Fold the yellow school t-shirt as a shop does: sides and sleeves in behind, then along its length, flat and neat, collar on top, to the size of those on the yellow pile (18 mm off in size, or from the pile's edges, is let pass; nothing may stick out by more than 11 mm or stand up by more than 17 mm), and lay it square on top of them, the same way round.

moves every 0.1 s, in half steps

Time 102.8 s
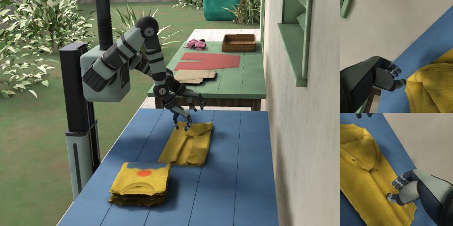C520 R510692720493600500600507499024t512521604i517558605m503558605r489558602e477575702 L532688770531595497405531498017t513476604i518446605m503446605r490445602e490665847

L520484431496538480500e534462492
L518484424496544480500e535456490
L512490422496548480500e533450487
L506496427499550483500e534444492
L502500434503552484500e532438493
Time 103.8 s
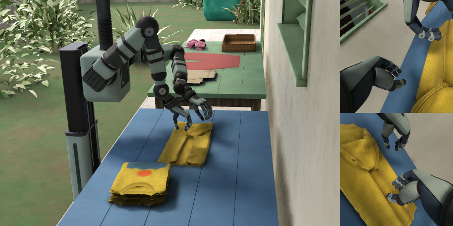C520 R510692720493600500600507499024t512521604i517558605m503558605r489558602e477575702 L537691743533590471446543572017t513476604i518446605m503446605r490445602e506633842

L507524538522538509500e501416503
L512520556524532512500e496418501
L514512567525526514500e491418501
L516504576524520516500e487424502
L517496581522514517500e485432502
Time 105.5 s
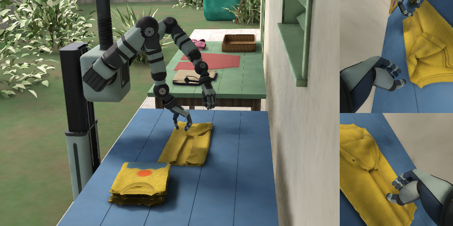C520 R510692720493600500600507499024t512521604i517558605m503558605r489558602e477575702 L544691783500600500464500593017t513476604i518446605m503446605r490445602e498596845

L497498497
hold
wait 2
R497500510500498500500 L497502497502500501500
R498500520 L497506497506500502500
R499500529501496498500 L499508496508500502500
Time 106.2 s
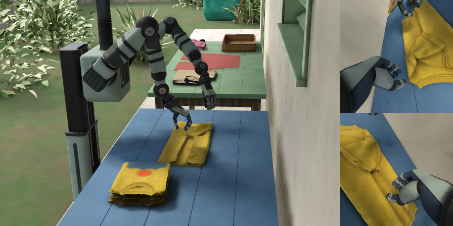C520 R510692722493600500600507499024t512521604i517558605m503558605r489558602e478575704 L543691783499600502465498594017t513476604i518446605m503446605r490445602e499596843

R501500536501494498500 L500510494508498502500
R499500542501494498500 L498514493510498503500
R500500546501494498500 L498516493511500504500
R500502548499494497500e508514528 L498516493511500504500
R501504551499494496500e516520516 L498518493511500504500
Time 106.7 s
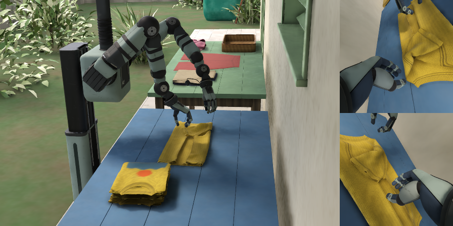C520 R511692733494600500600506505024t512521604i517558605m503558605r489558602e478577713 L543695782496599511464489593017t513476604i518446605m503446605r490445602e502595837

R500506552501492496500e520526510 L499520491510500503500
R502506555501492496500e520528510 L499522491510500503500
R502508553501492496500e520532510 L498522493508500502500
R504508554502492494500e522534511 L499520496506500502500
R505510552500492494500e524538512 L497522495504500501500
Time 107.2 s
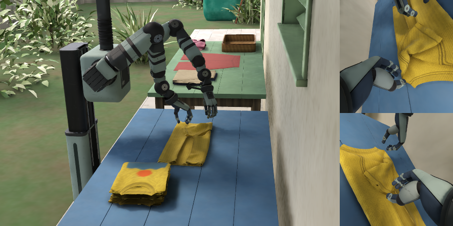C520 R512694748498600500599502512024t512521604i517558605m503558605r489558602e483584716 L544701780493598518465481592017t513476604i518446605m503446605r490445602e505598831

R503514549500492494500e524542510 L497522497
R504520547502492494500e527552506 L499522497
R504528547502494492500e532562504 L499518497
R503532539502494492500e530568503 L497518497
R500534527e525564500 L497518497
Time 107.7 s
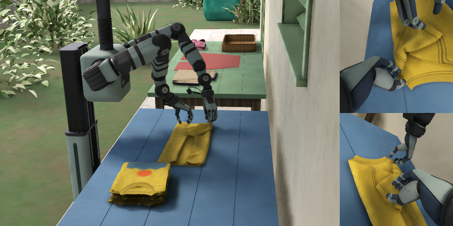C520 R514700760504600501598496518024t512521604i517558605m503558605r489558602e490598718 L543707780493598519465480591017t513476604i518446605m503446605r490445602e508602829

R500532515501498496500e521556492 L498514499
R499530504e519554487 L498512499
R499528497e514542481 L498510499
R497522497e511536487 L499508497
R498512499
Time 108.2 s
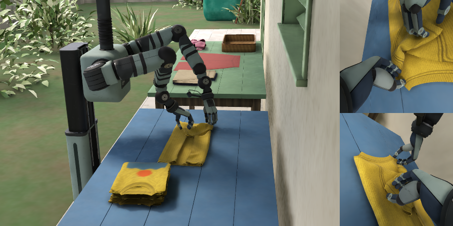C520 R514708762505600501598495519024t512521604i517558605m503558605r489558602e494610716 L544711780493598519465480591017t513476604i518446605m503446605r490445602e509604828

hold
L496498499
hold
R497498497
hold
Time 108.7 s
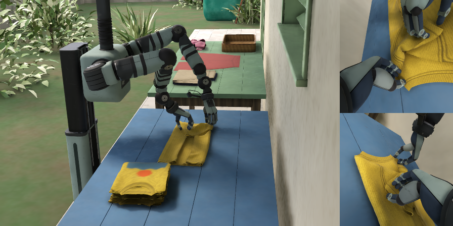C520 R514709762505600501598495519024t512521604i517558605m503558605r489558602e495611716 L544711780493598519465480591017t513476604i518446605m503446605r490445602e509604828

R499500497t500503500i500497500m500497500r500497500
R502502501t500504500i500495500m500496500r500495500 L498500499
R504504501m500496500 L498502499
R503502499t500504500i500495500m500495500r500495500
R503500499i500495500m500496500r500495500
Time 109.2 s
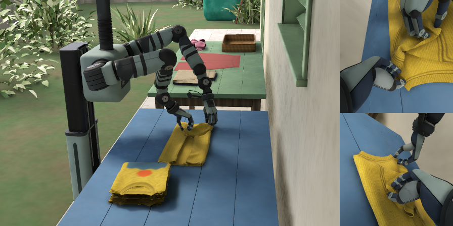C520 R515710762505600501598495519015t512525604i517553605m503553605r489553602e495612716 L544711780493598519465480591017t513476604i518446605m503446605r490445602e509605828

R502498501t500503500i500495500m500495500r500495500
R502498501t500503500i500495500m500495500r500495500
R502498501t500503500i500494500m500495500r500495500
Rt500504500i500494500m500495500r500495500
Rt500504500i500494499m500495500r500495500
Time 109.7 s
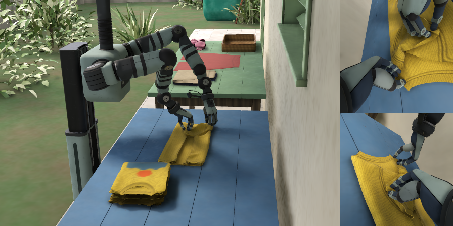C520 R516709763505600501598494519005t513529604i518546606m503547605r489546602e495611715 L544711780493598519465480591017t513476604i518446605m503446605r490445602e509605828

Rt500504500i500493498m500495500r500495500
Rt500505500m500495500r500495500
Rt500506500m500494500r500495500
Rt500505499i500497499m500497499 Li500499500
Rt502516494i499492497m501495497
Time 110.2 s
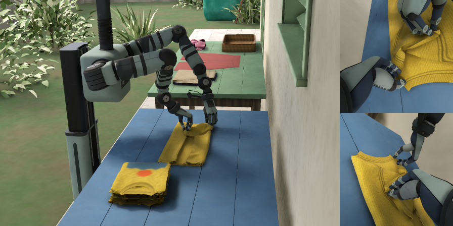C520 R516709763505600501598494519000t512530606i518542605m503541607r489539602e495611715 L544711780493598519465480591017t513476604i518446605m503446605r490445602e509605828

Rt503528488i498485494m502491495
Rt505535481i497480490m502488493
hold
hold
hold
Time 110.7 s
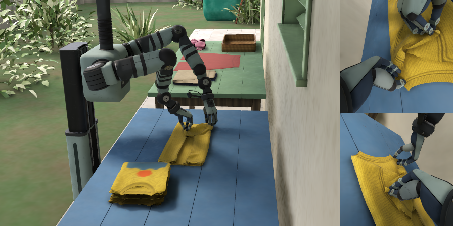C520 R516709763505600501598494519000t512532605i518540605m503540606r489538602e495611715 L544711780493598519465480591018t513476604i518445605m503446605r490445602e509605828

hold
Lm499499500
Li500500501
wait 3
R496496499 L498502499m501500500
R496492499
R496490499 L496502499
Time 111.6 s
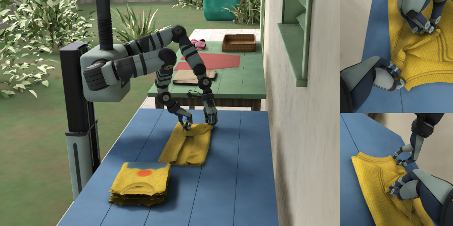C520 R516708763505600501598495519000t511532605i518540605m502540606r489538602e495611715 L544711780493598519465480591017t513476604i518446606m503445605r490445602e509605828

R496490499 L496502499502500501500i500499499
R494490500 Lm500500501
R492492500499498502500 Li500498500
R487494500499496504500 Li500498500
R483496501499494504500
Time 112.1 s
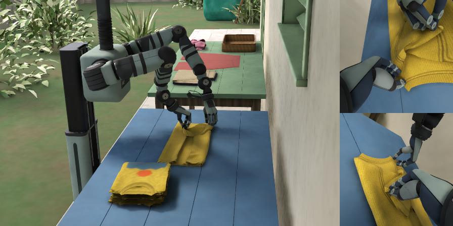C520 R514707763504600501598496521000t511532605i518540605m502540606r489538602e494609715 L544711780493598519465480591017t513476604i518446605m504446605r490445602e509605828

R480496502498494506500
R482496503500492506500
R485498502501492504500m502489494
R485500500499492502500 Li500499501
R485500500500494500500 Lm500499500
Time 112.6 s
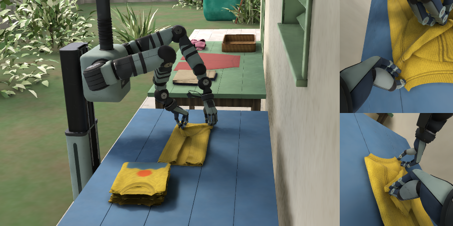C520 R510707763500600500596500527000t511533605i518540605m503540606r489538602e494608714 L544711780493598519465480591017t513476604i518446605m504446605r490445602e509605828

R487500500500494500500
R489502501500494500500 Li500498501
R492502500500494500500
R492502500500496500500
R494500500500496500500 Lm500499500
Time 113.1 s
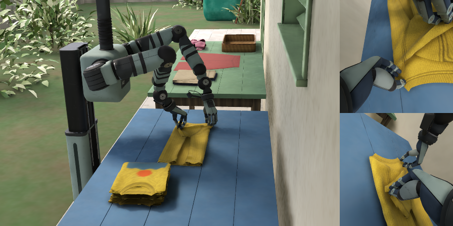C520 R508707764500600500595500532000t511533604i518541605m503541606r489538602e494608713 L543711780493598519465480591017t513476604i517446605m504446605r490445602e509605828

hold
hold
R499502497
R501504498 Li500497500m499499501
R503506499
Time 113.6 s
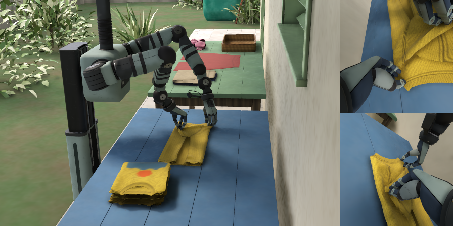C520 R508708764500600500595500533000t511533604i518541605m503541606r489538602e494608713 L543711780493598519465480591017t513476604i517446605m503445605r490445602e509605828

R503506499
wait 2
R498500499
Li501498501m500499500
Rt505532483m501489494r500501500 Lm501499500
R498498499499500502500t504522490i499491496m501497497r499507501
R496498499499500504500t502500498i500508500m500513501r499515501
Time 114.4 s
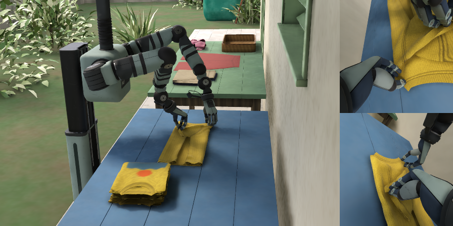C520 R509709764500600500595500533000t512533604i518541605m504541606r489538602e495609713 L543711780493598519465480591018t513476604i518446605m503445605r490445602e509605828

R496498499499500504500t501483500i500519501m499522501r500520500 L498502499
R494498498498500506500t501480500i499520500m500518499r500518499 Lm500499501
R494498498498500508500t500481501i498518499r501512499
R493500496498500508500t500492500i499509499m500505498r501507500
R491500495497500510500t500498500i499503500m500503500
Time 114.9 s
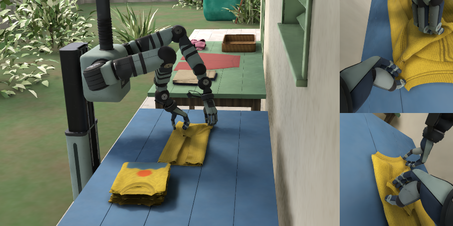C520 R508709764494600498594507532035t513515604i518563605m504562605r489562602e494608712 L544711780493598519465480591018t513476604i518446605m504446605r490445602e509605828

R490498497497500510500 Li499497500
R489498496496500511500t500501500
R487500496496500511500
R485502493496500511500 Li500498501m499498500
R485504493496500511500
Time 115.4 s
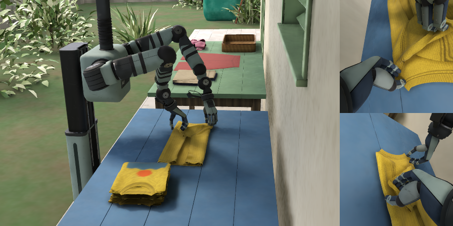C520 R505709763484599495593517532036t513515604i517564606m504564606r490563603e494608711 L544711780493598519465480591018t513476604i517445605m504446605r490445602e509605828

R489500494
R494496498499498502500 L498500499
R496490499500496500500 L497494501498502499500m500499501
R496484499501494498500m500499499 L497488501496504499500
R496478499502492494500 L498478499494506498500
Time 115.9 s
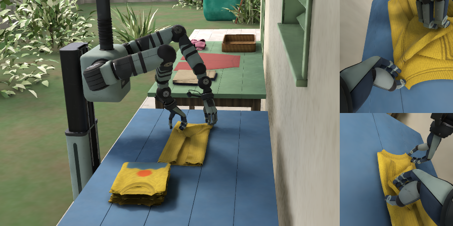C520 R503707762482598493592520534036t513515604i517564606m504564605r490563603e494606710 L544710780493598518466481592019t513476604i517444606m503444606r490445602e508604829

R496476501502492492500m500499500 L496472499492508498500i500501500m500501500
R497474501504492493500e497486484 L496468499491510495500
R497476501504494493500e498492487 L496470501491510495500i500502499
R498478499502494492500e497490489 L498476499494508498500
R498482499502494492500 L500480500496504499500
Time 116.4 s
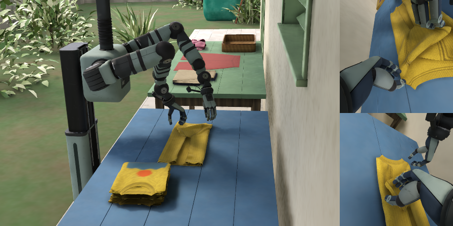C520 R503701763489599495590513541035t513515604i517564606m504563605r490563603e493602708 L543703780497599511473488596018t513476604i517446605m503445606r490445602e506601833

R496490499 L498488499496502499500
hold
R498498499
hold
hold
hold
